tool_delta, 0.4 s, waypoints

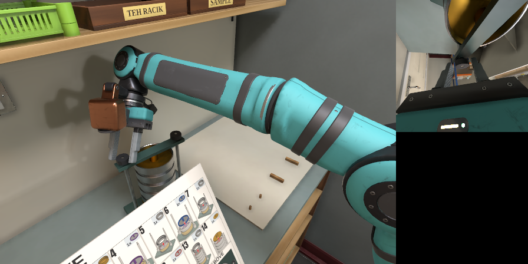R -195 353 427, -15 78 -60, 97 0 -24, 44. Base. Camera 1407, -2 56 83, 100 3 0

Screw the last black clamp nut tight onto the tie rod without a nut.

R501500500504500506477 B500500500
